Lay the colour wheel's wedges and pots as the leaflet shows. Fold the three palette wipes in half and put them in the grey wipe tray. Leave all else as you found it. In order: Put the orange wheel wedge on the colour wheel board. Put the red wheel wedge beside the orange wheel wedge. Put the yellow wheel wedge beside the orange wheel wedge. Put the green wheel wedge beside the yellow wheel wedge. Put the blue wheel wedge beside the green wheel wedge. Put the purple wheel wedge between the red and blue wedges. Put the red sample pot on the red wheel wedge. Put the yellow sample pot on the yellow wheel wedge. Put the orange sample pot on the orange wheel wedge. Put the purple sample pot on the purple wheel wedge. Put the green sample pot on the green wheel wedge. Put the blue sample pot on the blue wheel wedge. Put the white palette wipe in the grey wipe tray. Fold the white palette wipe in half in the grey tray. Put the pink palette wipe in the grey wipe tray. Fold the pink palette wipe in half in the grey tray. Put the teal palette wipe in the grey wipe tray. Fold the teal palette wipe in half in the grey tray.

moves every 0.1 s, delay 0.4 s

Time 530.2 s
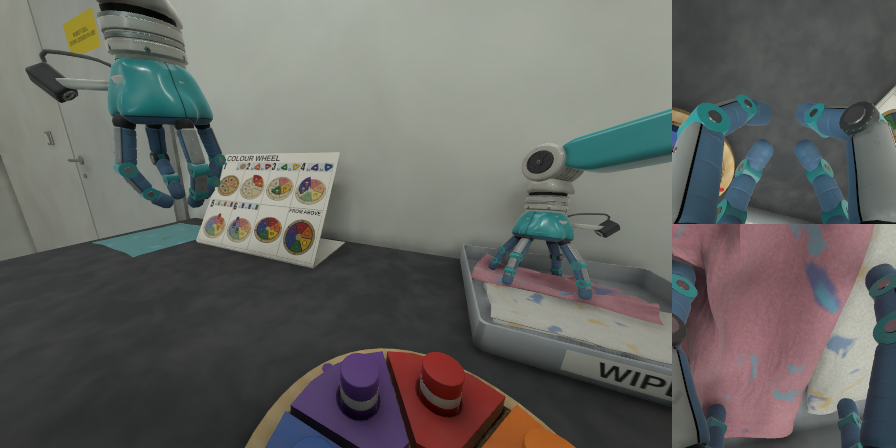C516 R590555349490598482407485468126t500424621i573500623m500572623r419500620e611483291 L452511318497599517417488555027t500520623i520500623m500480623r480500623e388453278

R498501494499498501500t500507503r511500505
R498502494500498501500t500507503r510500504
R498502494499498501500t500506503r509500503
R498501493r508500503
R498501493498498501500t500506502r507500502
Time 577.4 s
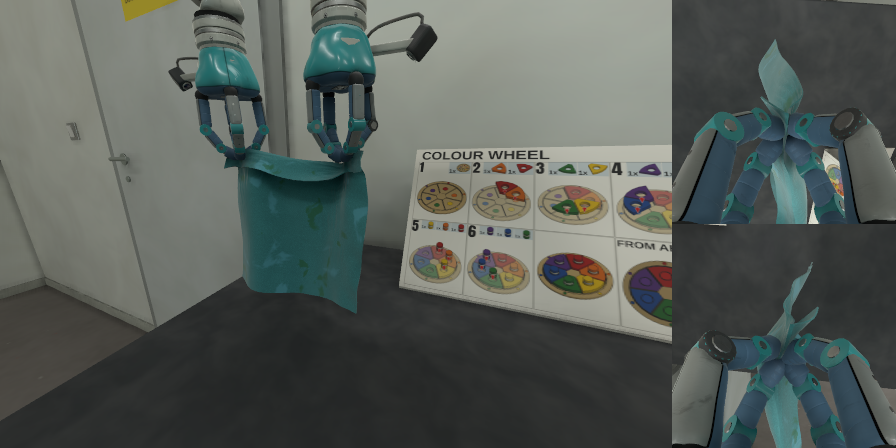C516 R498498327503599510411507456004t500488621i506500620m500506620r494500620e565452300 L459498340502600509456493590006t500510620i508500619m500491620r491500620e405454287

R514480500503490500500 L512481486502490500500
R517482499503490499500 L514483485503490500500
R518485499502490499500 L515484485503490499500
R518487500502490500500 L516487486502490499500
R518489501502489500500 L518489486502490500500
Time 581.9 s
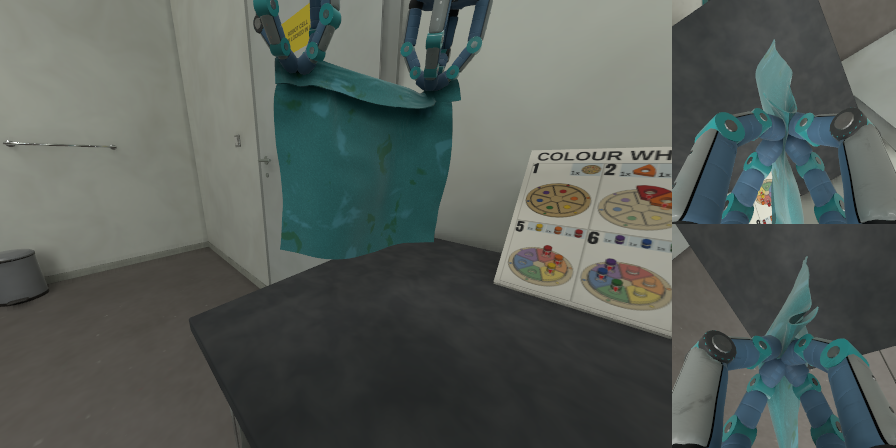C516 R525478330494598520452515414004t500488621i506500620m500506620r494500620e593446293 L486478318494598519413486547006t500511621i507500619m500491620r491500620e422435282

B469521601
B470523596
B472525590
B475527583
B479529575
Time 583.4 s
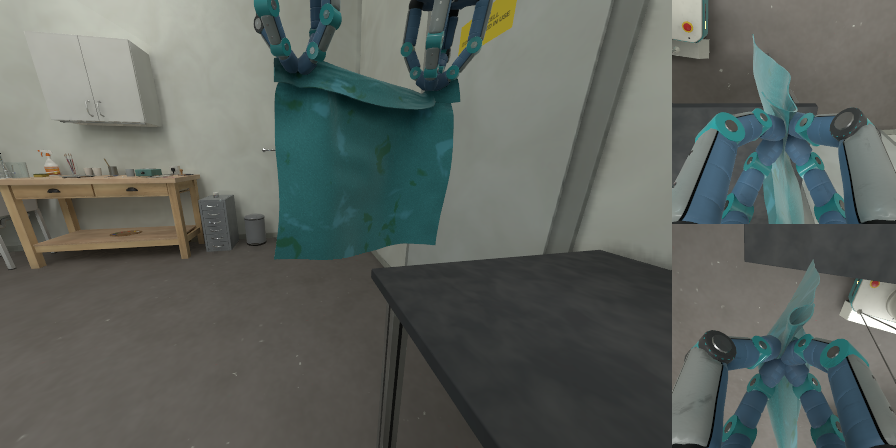C516 R525478330495598519452515414004t500488621i506500620m500506621r494500620e593446292 L486478318495598518413486547006t500511621i507500619m500491620r491500620e423435281

B442530485
B436527483
R499498498 B431524479
B427522476
R502499499 B425519474
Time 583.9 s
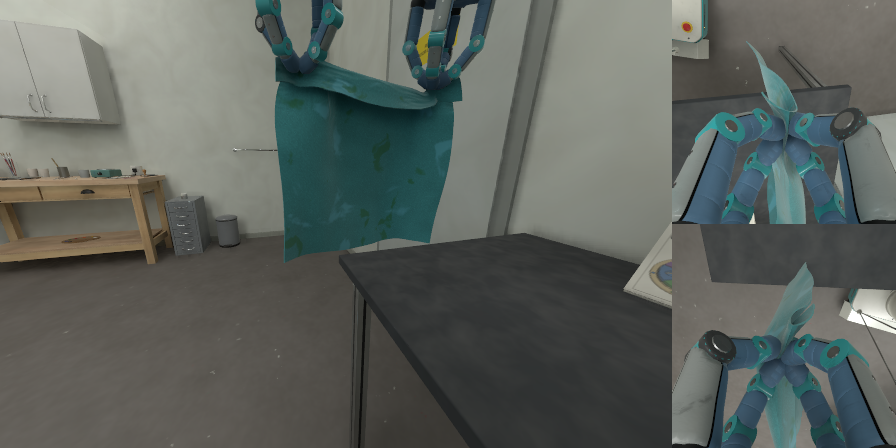C516 R526478330494598520452515414004t500488621i506500620m500506621r494500620e592446297 L487478318494598519413486547006t500511621i507500619m500491620r491500620e422435283

B426516474
L500499500 B427513474
B430510476
B434508477
B439505480
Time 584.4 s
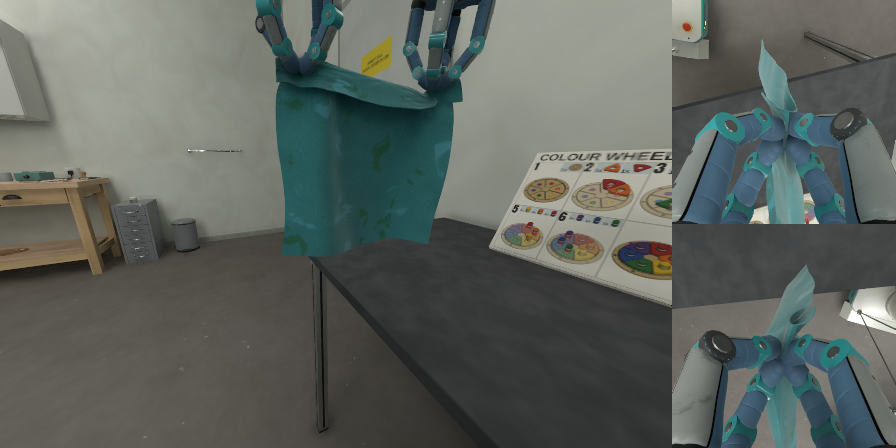C516 R526478330494598520452515414004t500488621i506500620m500506621r494500620e592447299 L487478318494598519413485547006t500511620i507500619m500491620r491500620e421435285

B446503483
B455502484
R500499501m500481487 L500499500 B465500486
B474499491
R499500502 B484499494
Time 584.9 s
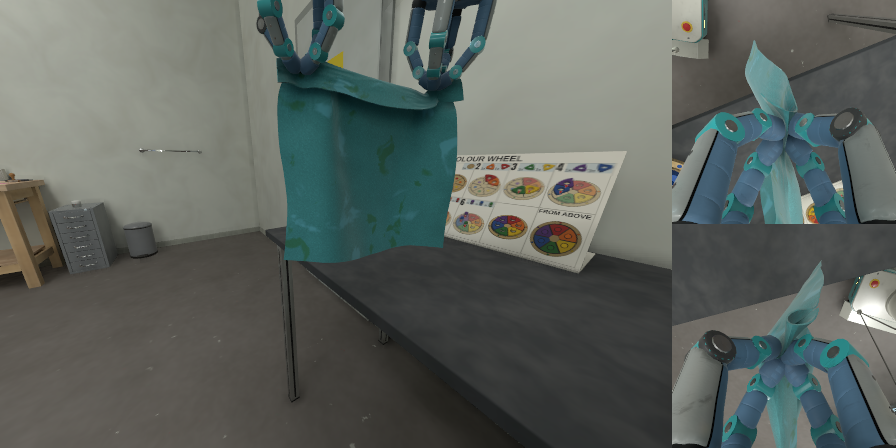C516 R526477330494598520452515414004t500488621i506500620m500506621r494500620e594447293 L487478319494598520413485547006t500510620i507500619m500492620r491500620e423435282

B494499496
B499499492
B501499484
B502498475
B503498467
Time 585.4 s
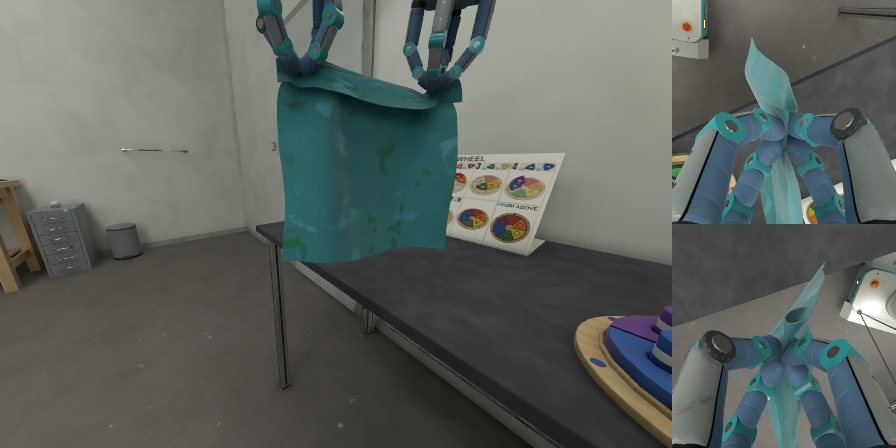C516 R526477330494598520452515414004t500488621i506500620m500506621r494500620e594447294 L487478318494598520413485547006t500510620i507500619m500492620r491500620e423435283

R501498498 L501498498 B503496461
B504495454
L501500501 B505494449
R501499500 B505492445
B505490441
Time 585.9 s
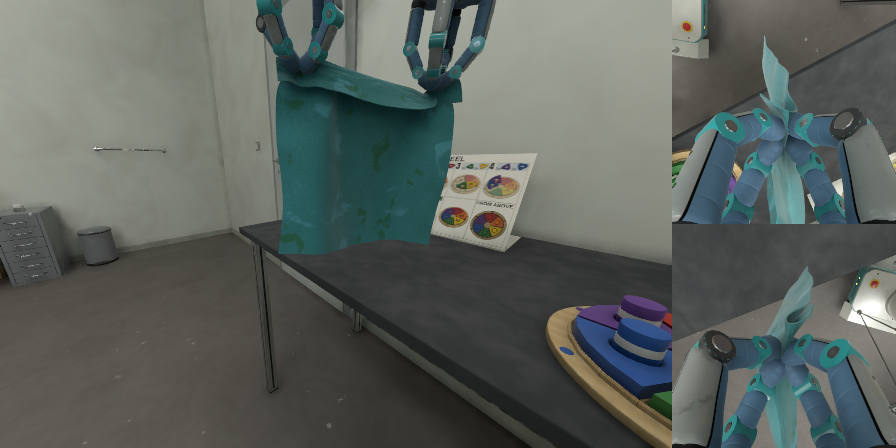C516 R526477330494598520452515414004t500488621i506500620m500506621r494500620e594447293 L487478318494598520413486547005t500510620i507500619m500492620r491500620e423435282

B505488438
L501499500 B505485436
R501499500 B505483434
B506480430
B506477432
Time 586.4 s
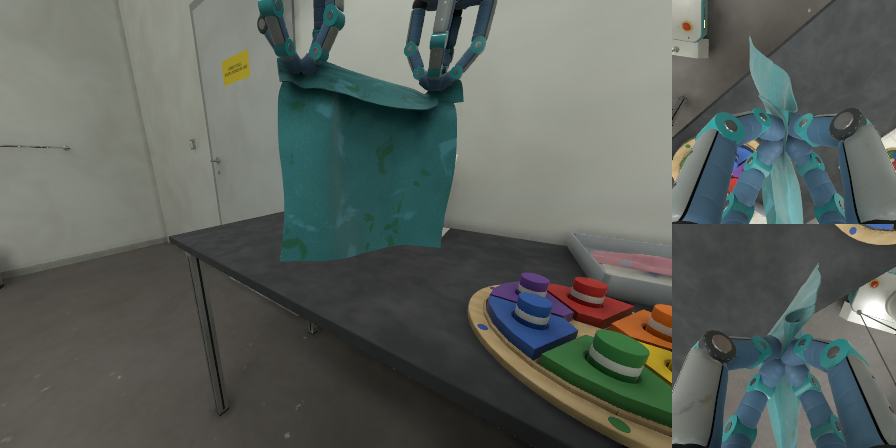C516 R526478330494598520452515414004t500488621i506500620m500506621r494500620e592447296 L487478318494598519413486547005t500510620i507500619m500492620r491500620e422435280

Lt500489494 B506474436
B506472438
Lr518500489 B505468440
L501499500t500489493 B505465441
B505462444
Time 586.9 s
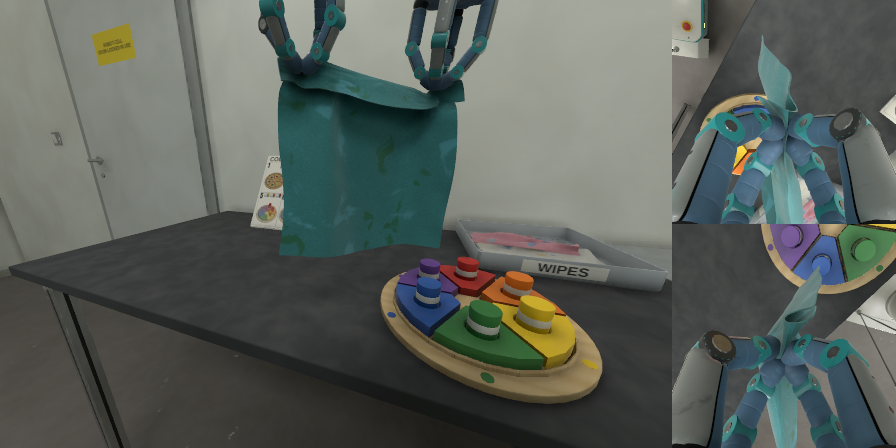C516 R527478330494598520452515414004t500488621i506500620m500506621r494500620e592447295 L487478318494598519413486547005t500510620i507500619m500492620r491500620e422435279

Lm500517489 B504460447
B503457450
B502454456
B502451461
B502449466
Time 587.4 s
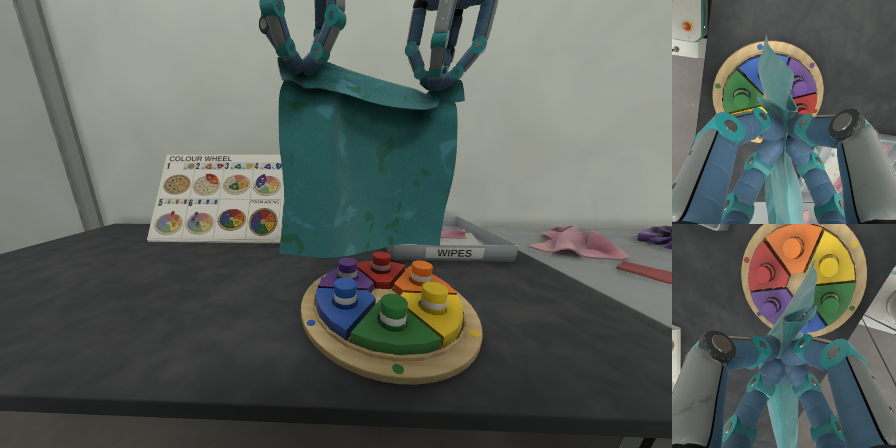C516 R527478330494598520452515414004t500488621i506500620m500506621r494500620e592447295 L487478318494598519413486547005t500510621i507500620m500492620r491500620e422435280

B502446473
B502445480
B503443479
B503443471
B505442474
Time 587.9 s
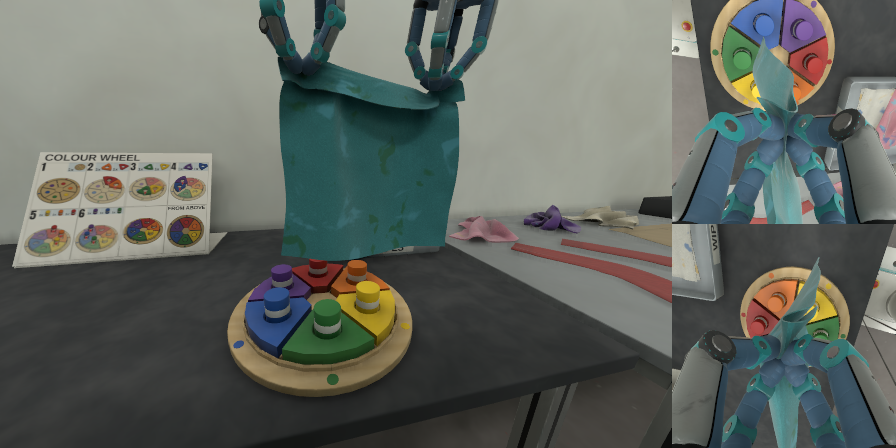C516 R527478330494598520452515414004t500488621i505500620m500506621r494500620e593447294 L487478318494598519413486547004t500510621i507500620m500492620r491500620e423435281

B506441487
hold
L498498500
R497498497
hold
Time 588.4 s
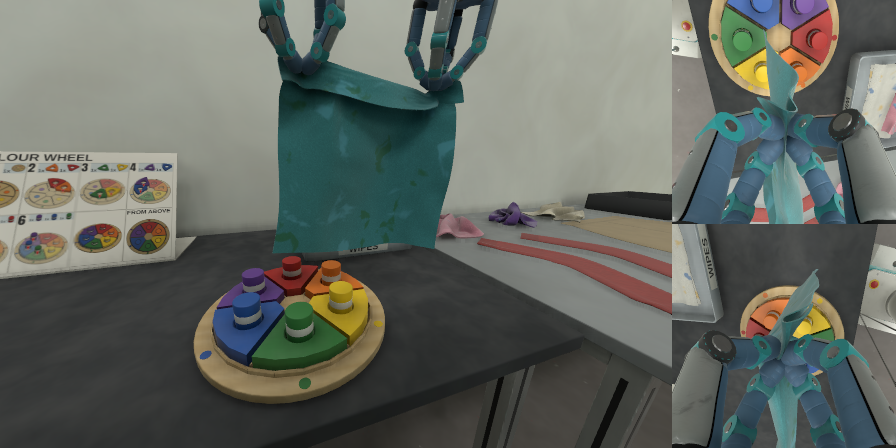C516 R527477330494598520452515414004t500488621i505500620m500506621r494500620e593447295 L488478318494598519413486547004t500510621i507500620m500492620r491500620e422435281

hold
R502499500
hold
hold
hold
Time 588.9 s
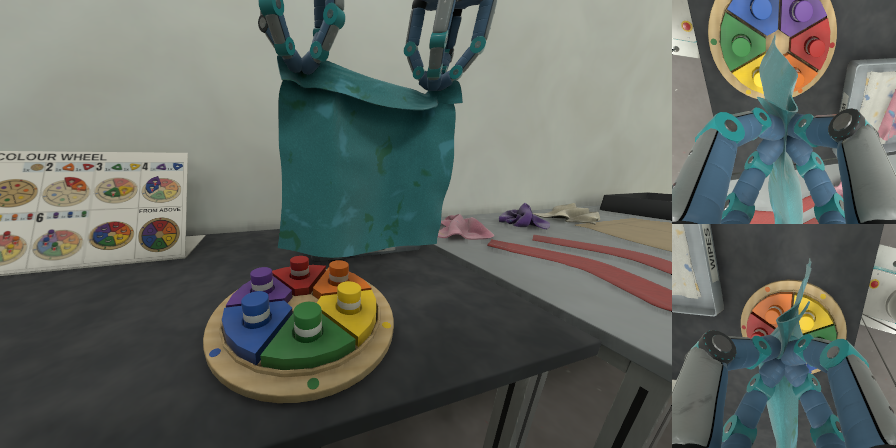C516 R526478330494598520452515414004t500488621i505500620m500506621r494500620e594447293 L487478318494598519413486547004t500510621i507500620m500492620r491500620e423435282

R500498499
B500501495
R502498498 L502499499
R507498498500502500500 L506499497500501500500
R497500499500499500500 L497497500500499500500
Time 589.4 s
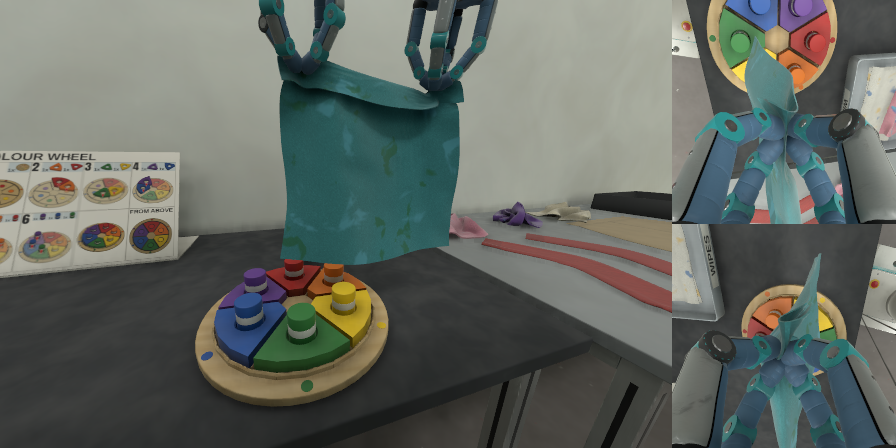C516 R526478330494598520452515414004t500488621i505500620m500506621r494500620e594447292 L487478318494598519413486547004t500510621i507500620m500492620r491500620e424435282

R491501503 L491500502
R496498499
R503496496 L503497496
R504498498 L503498499
L501500501
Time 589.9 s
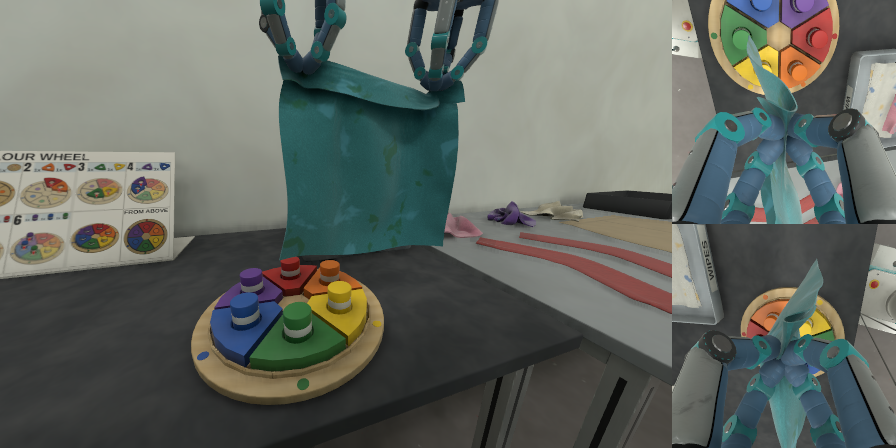C516 R526478330495598520452515413004t500488621i505500620m500506621r494500620e594447292 L487478318494598519412486546004t500510621i507500620m500492620r491500620e423435281

hold
hold
L501498498
L501498499500501500500
hold
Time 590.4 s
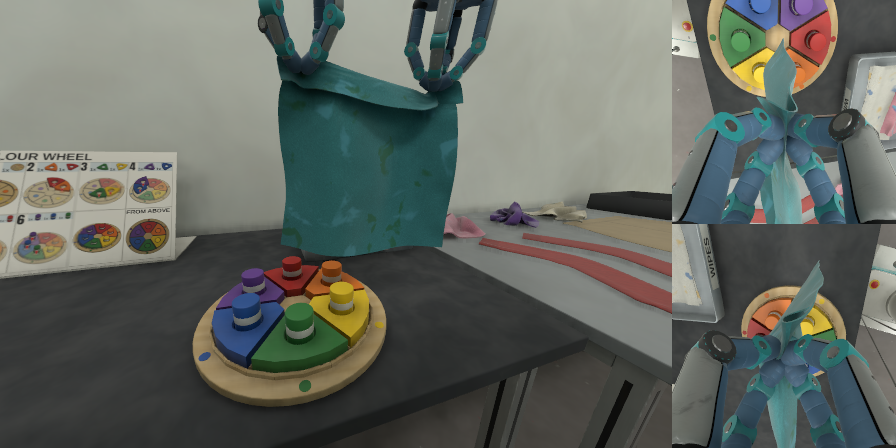C516 R526478330494598520452515413004t500488621i505500620m500506621r494500620e594447293 L487478319494598519412486546004t500510621i507500620m500492620r491500620e424435282

hold
hold
L500499499
hold
hold
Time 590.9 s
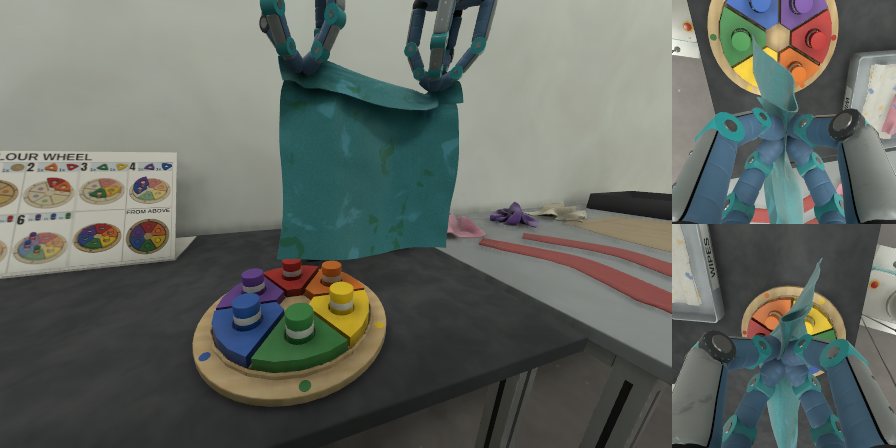C516 R526478330494598520452515413004t500488621i505500620m500506621r494500620e594447293 L488478318494598519413486547004t500510621i507500620m500492620r491500620e424435282

hold
hold
hold
hold
hold
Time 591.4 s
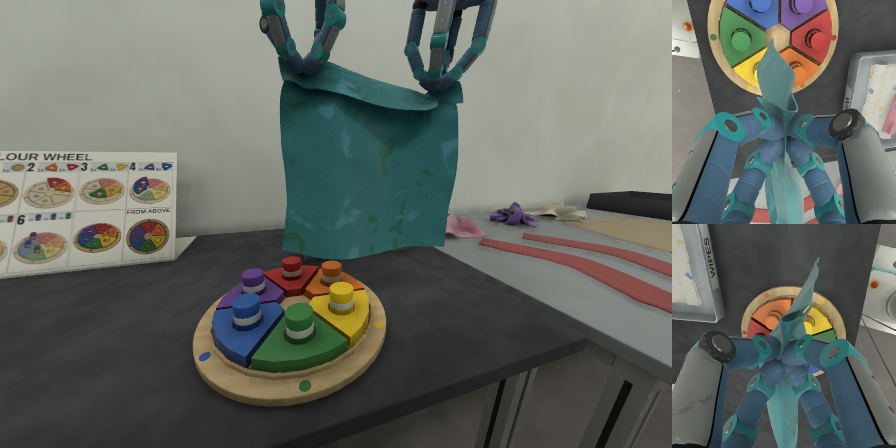C516 R526478330494598520452515413004t500488621i505500620m500506621r494500620e594447293 L488478318494598519413486547004t500510621i507500620m500492620r491500620e424435282

hold
hold
hold
hold
hold
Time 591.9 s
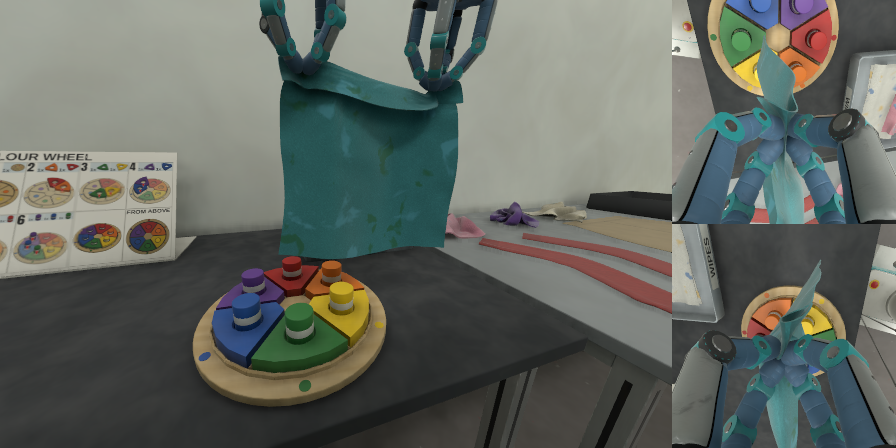C516 R526478330494598520452515413004t500488621i505500620m500506621r494500620e594447293 L488478318494598519413486547004t500510621i507500620m500492620r491500620e424435282

hold
hold
hold
hold
hold
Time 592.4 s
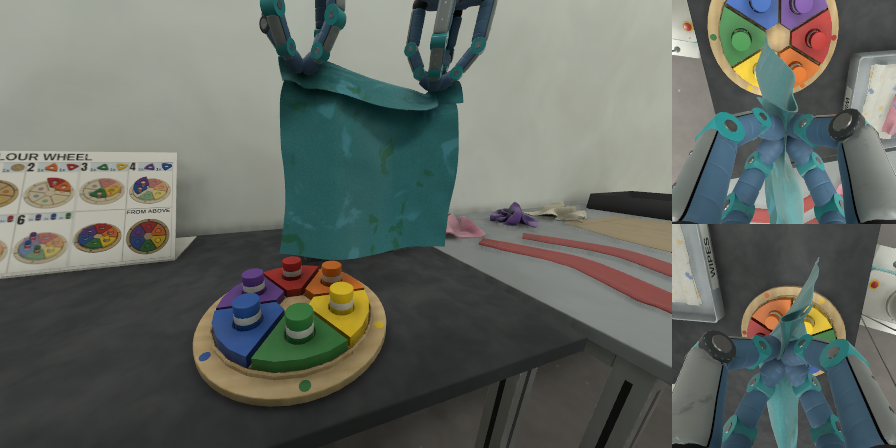C516 R526478330494598520452515413004t500488621i505500620m500506621r494500620e594447293 L488478318494598519413486547004t500510621i507500620m500492620r491500620e424435282

hold
hold
hold
hold
hold
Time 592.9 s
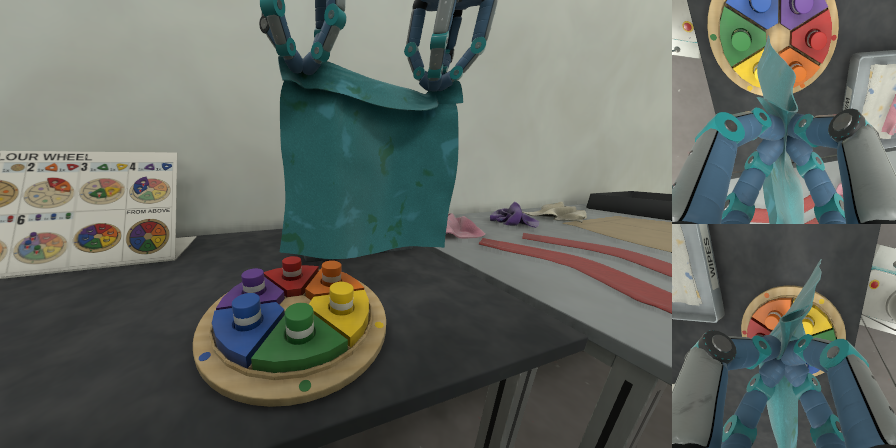C516 R526478330494598520452515413004t500488621i505500620m500506621r494500620e594447293 L488478318494598519413486547004t500510621i507500620m500492620r491500620e424435282

hold
B505500493
B516500479
B529499461
R502501503 B538498449
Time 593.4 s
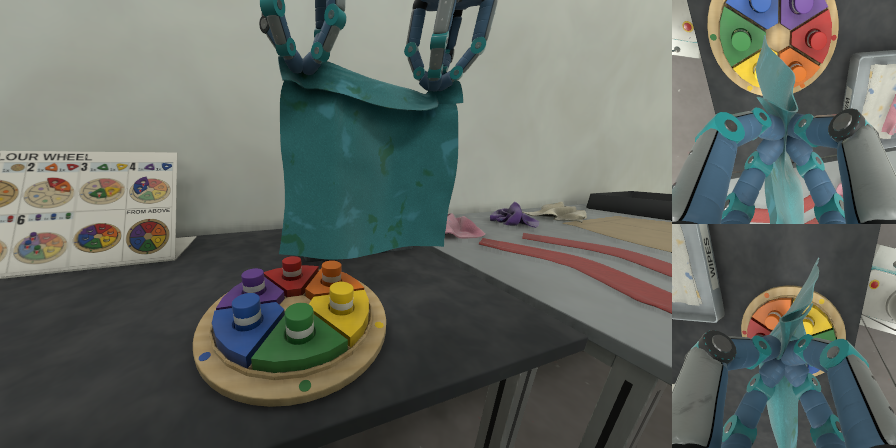C516 R526478330494598520452515413004t500488621i505500620m500506621r494500620e594447293 L488478318494598519413486547004t500510621i507500620m500492620r491500620e424435282

R502500502 B540497446
R501499499500501500500 B534496458
R500497497 B521494484
R498497497500500500500 L499497497 B511493512
B516493523
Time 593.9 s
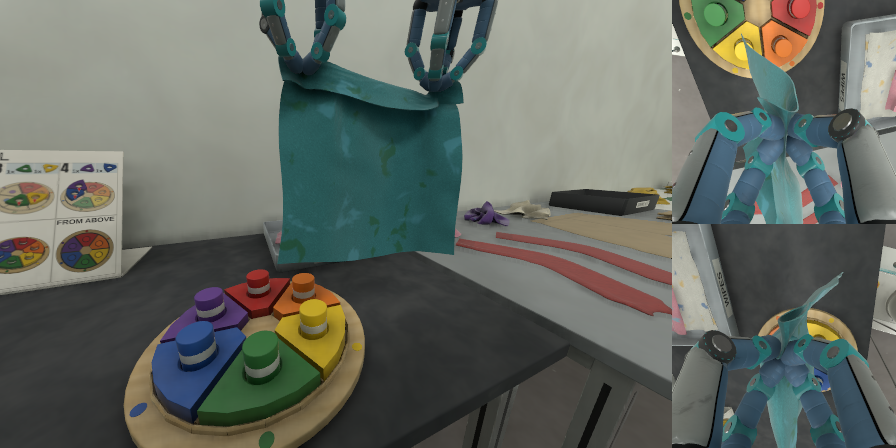C516 R527478330494598520452515413004t500488621i505500620m500506621r494500620e592447293 L488478319494598519413486547004t500510621i507500620m500492620r491500620e422435278

B530494531
L501502505500500500500 B543496548
R499503507 B551498564
B554499568
R498498498 B549501557
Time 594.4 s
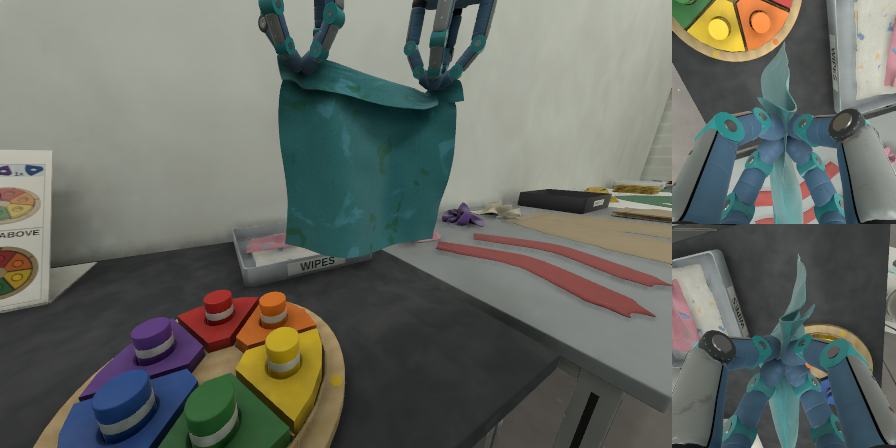C515 R526477329494598521452516414004t500488621i505500620m500506621r494500620e594447293 L487477318494598520413485547004t500510621i508500620m500492620r491500620e424436282

B539503542
R501498497 B525504526
hold
R503496494 L502496494
hold
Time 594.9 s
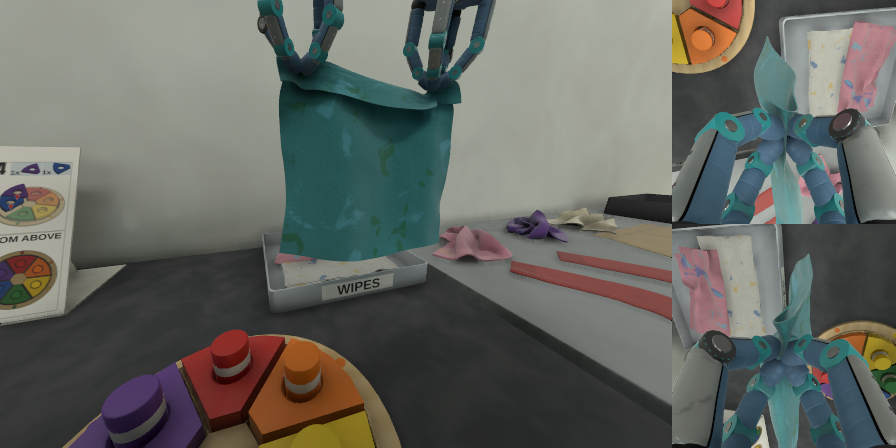C516 R526478330494598520452515414004t500488621i505500620m500506621r494500620e595447289 L487478318494598519413486547004t500510621i507500620m500492620r491500620e424435281

hold
hold
L500499499
hold
hold
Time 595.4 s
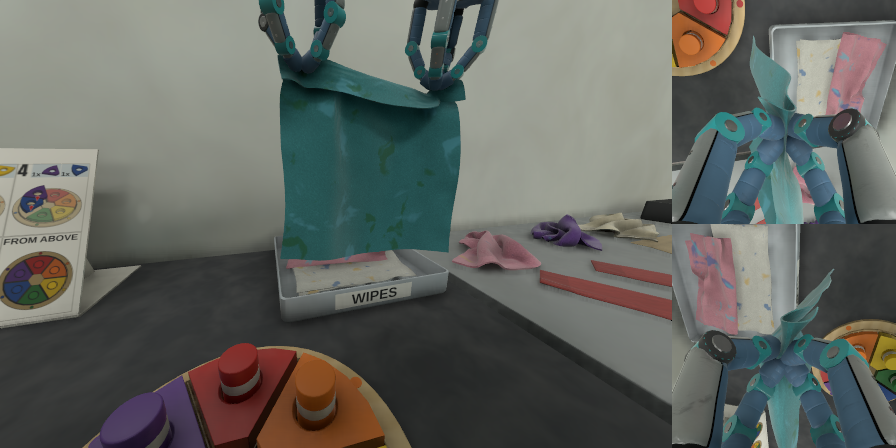C516 R527477330494598520452515414004t500488621i505500620m500506621r494500620e594447293 L487478318494598520413486547004t500510621i507500620m500492620r491500620e423435282

hold
hold
B500500500
hold
hold
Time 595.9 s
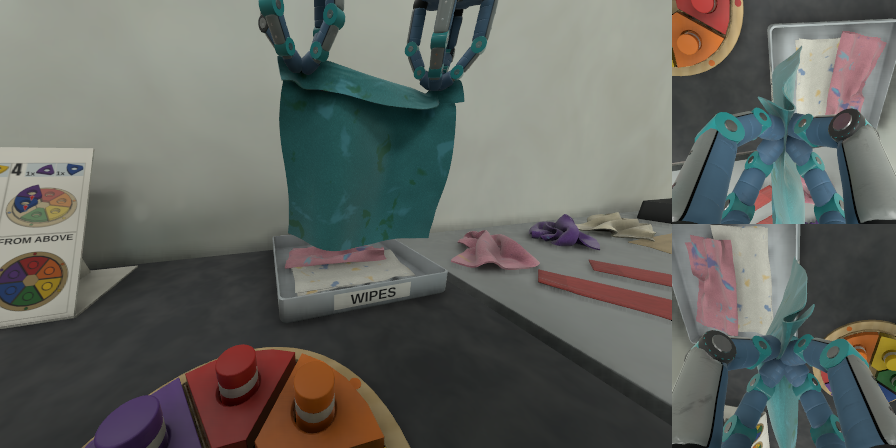C516 R526478330494598520452515414004t500488621i505500620m500506621r494500620e594447293 L487478319494598519413486547004t500510621i507500620m500492620r491500620e423435282

R500499500 L500499500
R500499500 L500500500
R500501503 L500502503
R500503506 L500503506
R501505509501500500500 L501504509501500500500
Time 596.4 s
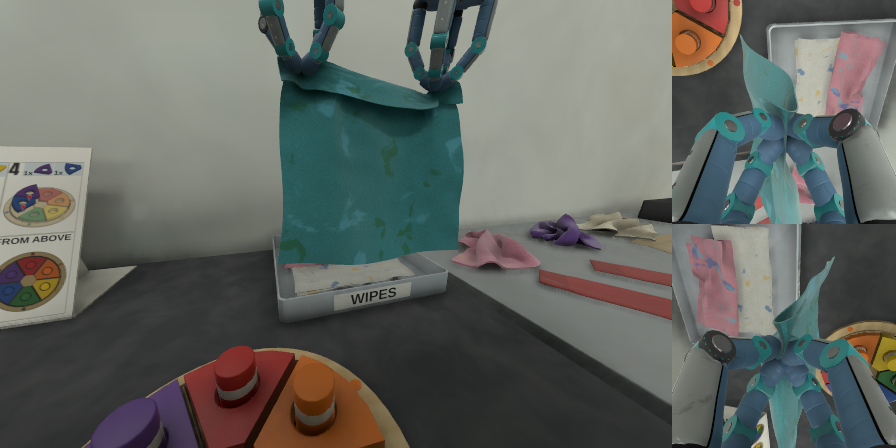C516 R526478330494598520452515414004t500488621i505500620m500506621r494500620e594447293 L487478319494598519413486547004t500510621i507500620m500492620r491500620e423435282

R501506510 L501505510
R500507512 L500507512
R499508514501499501500 L500509515501499500500
R500509516 L500510516
R501509516 L501510516501500501500
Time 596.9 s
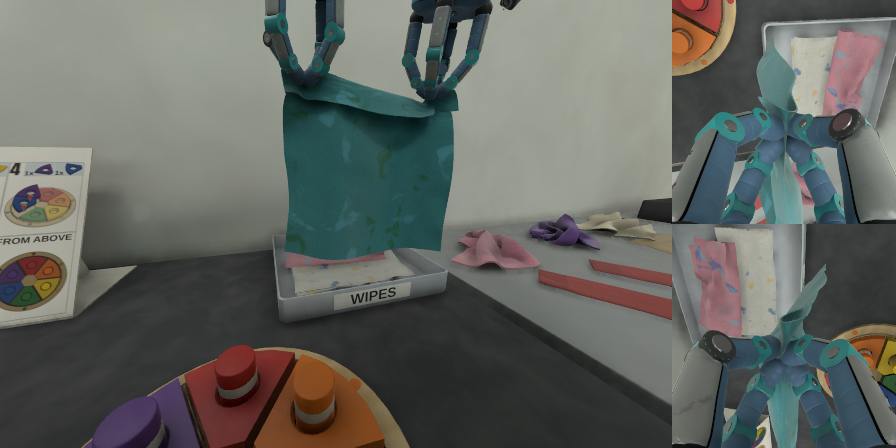C516 R527480334495598521452515414004t500488621i505500620m500506621r494500620e593449294 L487481323494598520413485547004t500510621i507500620m500492620r491500620e425437283

R500509516501500500500 L501509516502500501500
R500509516 L500509516
R500508514501500500500 L500508515
R500507512 L501508513501500500500
R500505510501500500500 L501506510
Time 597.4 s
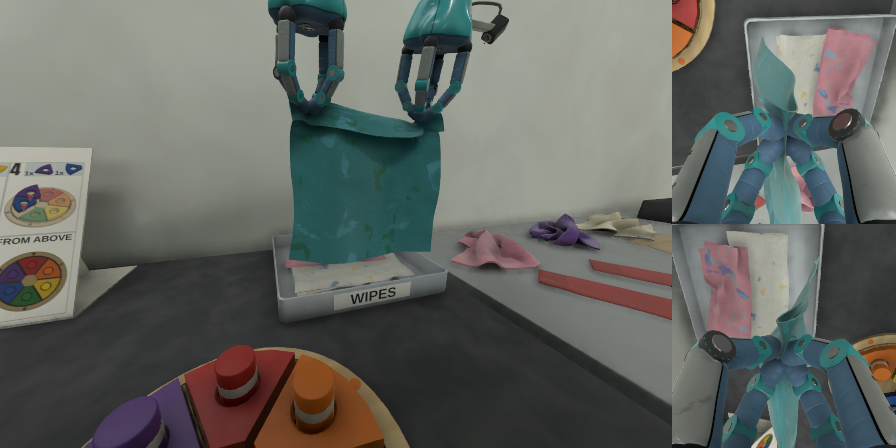C516 R526485342493597521452516413004t500488621i505500620m500506621r494500620e592452296 L487486331493597521413484546004t500510621i507500620m500492620r491500620e427440285

R500504508 L500504508501499500500
R500502505501500501500 L500503505
R500501503 L500502503
R501500501
R500499500 L500498500
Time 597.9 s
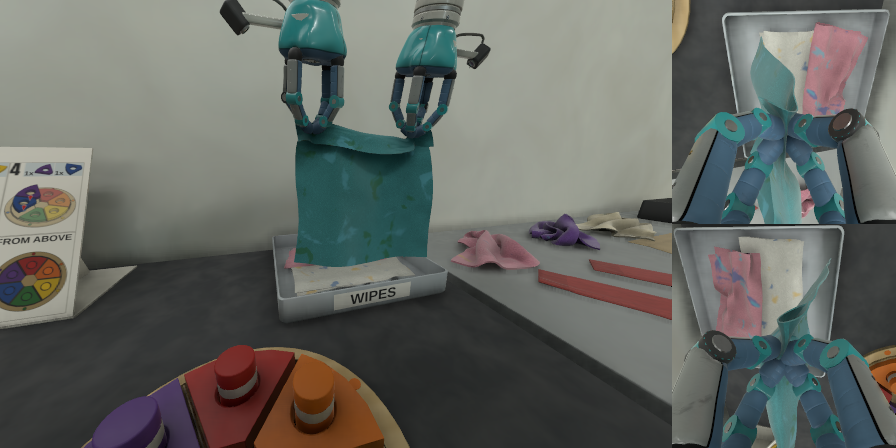C516 R526490349493597523452517414004t500488621i505500620m500506621r494500620e589455298 L487491338493597523412483545004t500510621i507500620m500492620r491500620e430444287

hold
hold
hold
hold
hold
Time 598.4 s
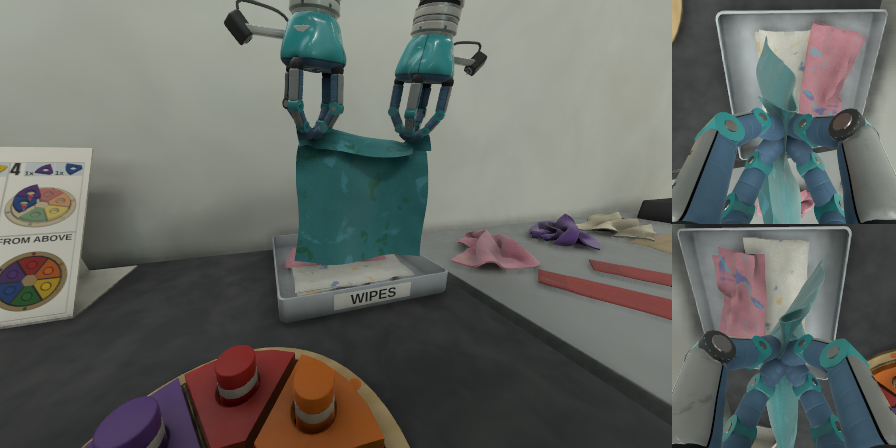C516 R526491351493597523452517414004t500488621i505500620m500506621r494500620e589456298 L487492340493597523412483545004t500510621i507500620m500492620r491500620e431445287

R500498498
hold
hold
R500498499
hold
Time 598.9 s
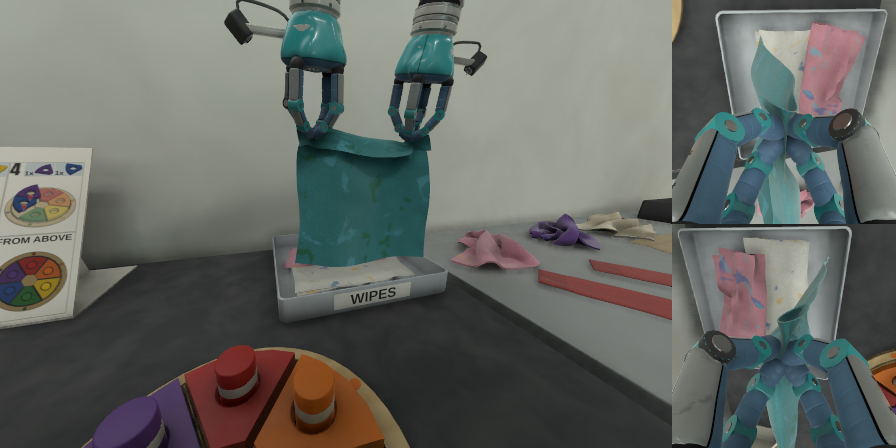C516 R526491351493597523452517414004t500488621i505500620m500506621r494500620e589456298 L487492340493597523412483545004t500510621i507500620m500492620r491500620e431445287

hold
hold
hold
hold
hold
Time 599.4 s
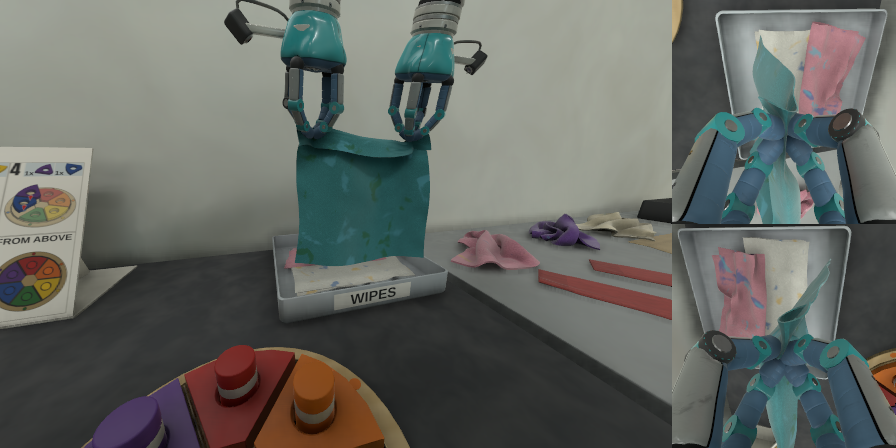C516 R526491351493597523452517414004t500488621i505500620m500506621r494500620e589456298 L487492340493597523412483545004t500510621i507500620m500492620r491500620e431445287

hold
hold
hold
hold
hold
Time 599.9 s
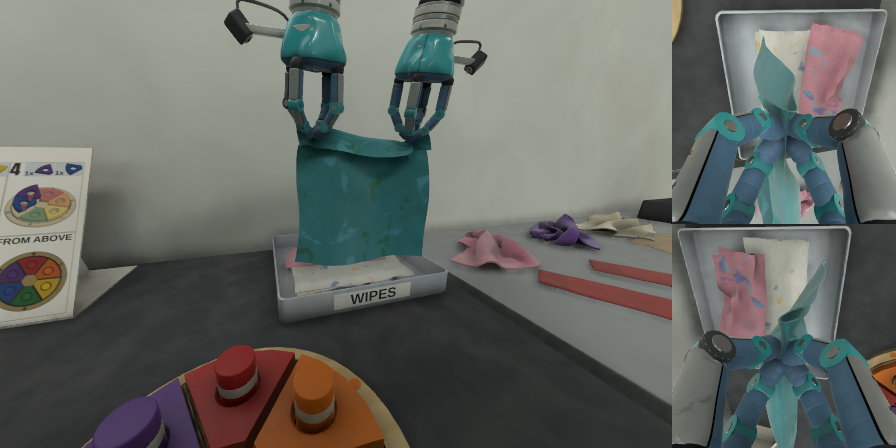C516 R526490351493597523452517414004t500488621i505500620m500506621r494500620e589456298 L487492340493597523412483545004t500510621i507500620m500492620r491500620e431445287

hold
hold
R500500499 L500501499
R499503499 L500504499
R499508500501499500500 L500508499501500500500
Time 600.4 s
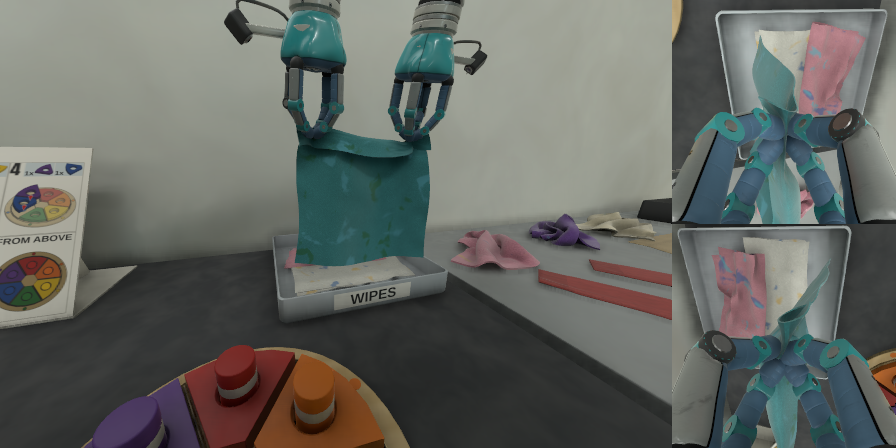C516 R526491351493597523452517414004t500488621i505500620m500506621r494500620e589456298 L487492340493597523412483545004t500510621i507500620m500492620r491500620e431445287

R500511500 L499510499502500500500
R500514500502500500500 L499514499502500501500
R500516501e504505500 L500517499502500501500
R500519501502500500500 L500519499
R499519502503500501500 L499519501502500500500
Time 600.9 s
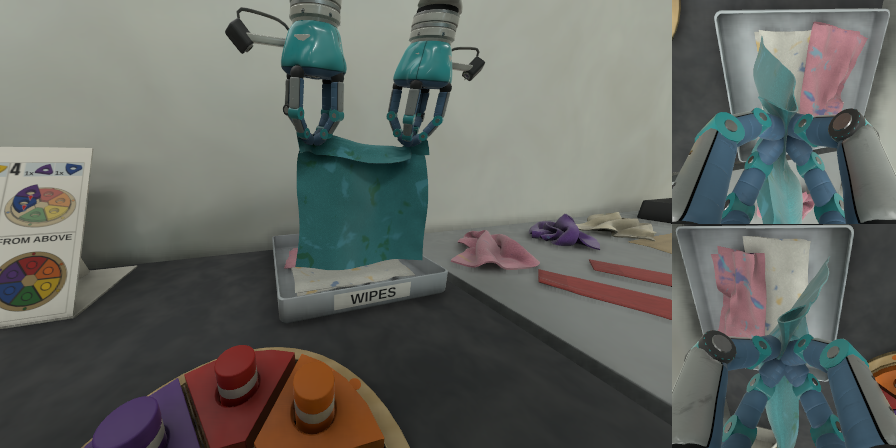C516 R526493351492597524453517413004t500488621i505500620m500506621r494500620e589457298 L487495340493597524412482544004t500510621i507500620m500492620r491500620e431446288

R498519504503500501500 L498519503503500501500
R497517508503500501500 L498518507504500501500
R496516510503500501500 L497516510504500501500
R496514512504500501500 L496514513503500501500i484500489
R496513513504500501500 L495512514503500501500
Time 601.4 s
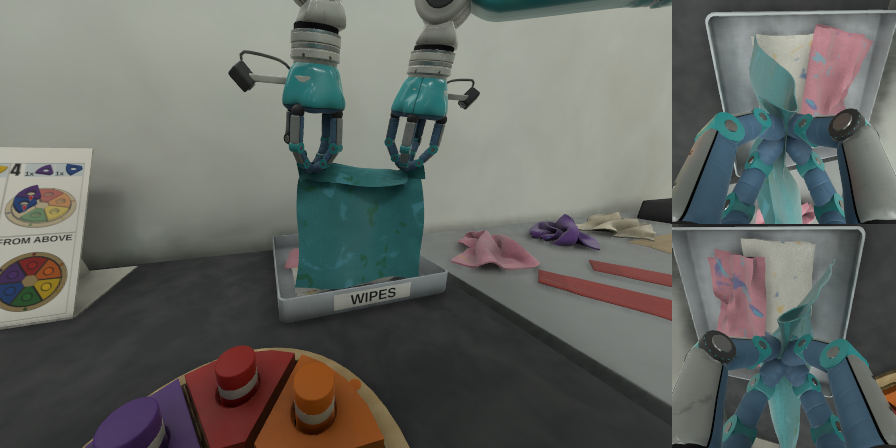C516 R526504352492596528453521414004t500488621i505500620m500506621r494500620e591461299 L487505340492596527412480544004t500510621i507500620m500492620r491500620e429450289

R496512514504500501500 L496512514504500501500
R496512514504500501500 L496512514504500501500
R496512513504500501500 L496512514504500501500
R496512514504500501500 L495512515504500501500
R495512514504500501500 L495512515504501501500
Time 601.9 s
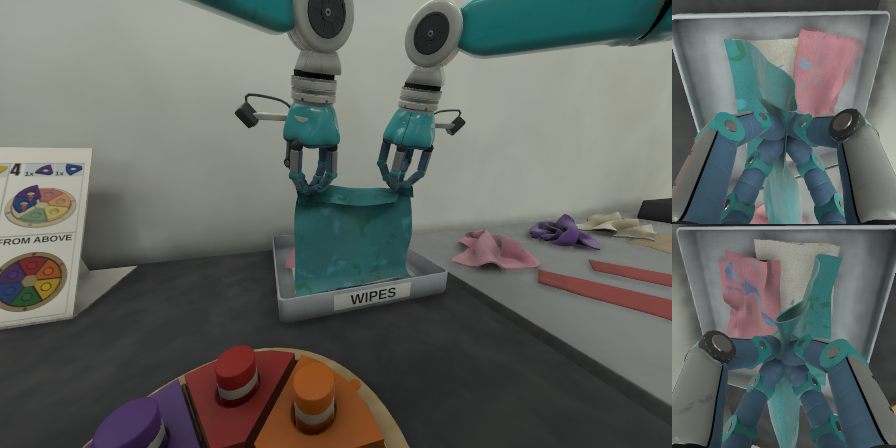C516 R523512359490594533452525416004t500488621i505500620m500506621r494500620e589466300 L485514347489594533413475542004t500510621i507500620m500492620r491500620e429455291

R495512514504500501500 L496512514504500501500
R496512514504500501500 L496512514504500501500
R496512513504500501500 L496512514504500501500
R496512514504500501500 L495512515504500501500
R495512514504500501500 L496511515504500501500
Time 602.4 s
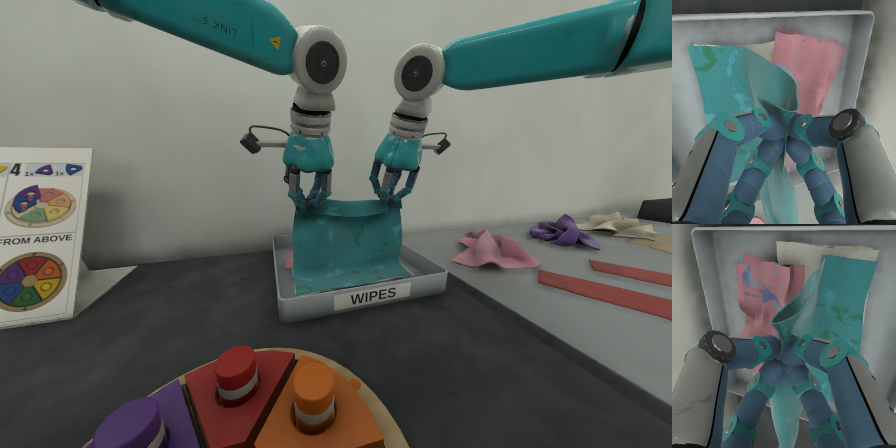C516 R521520367488591540452530418004t500488621i505500620m500506621r494500620e586472302 L482521356488591540414471541004t500510620i507500620m500492620r491500620e431460292

R496512514504500502500 L495511514504500501500
R495512514504500502500 L495512514505500501500
R496511514504500501500 L496512514504500501500
R495511513504500501500 L496512514504500501500
R496511513504500501500 L496510513504500501500
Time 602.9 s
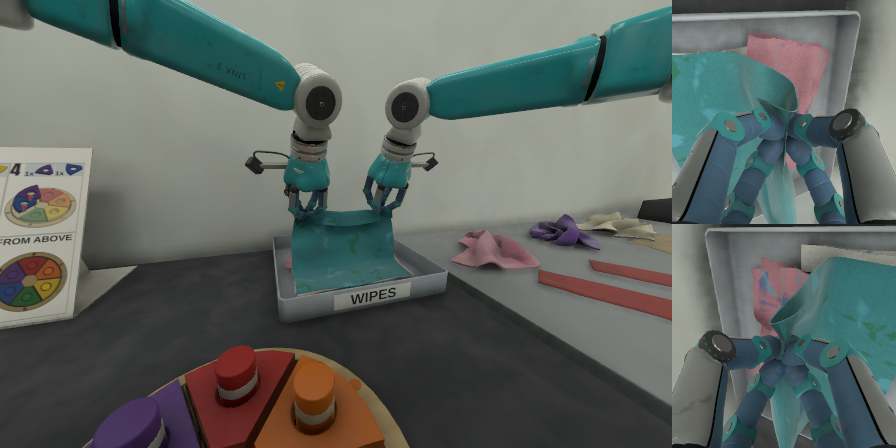C516 R518528376486587546451535420004t500488621i505500620m500506621r494500620e580478303 L479529365486587546414466538004t500510620i507500620m500492620r491500620e434467293

R496510511503500501500 L497509512503500501500
R498507509503500500500 L497507509503500501500
R498504506502500500500 L498504506
R498502503 L498502504
R499500501 L500501502501500500500
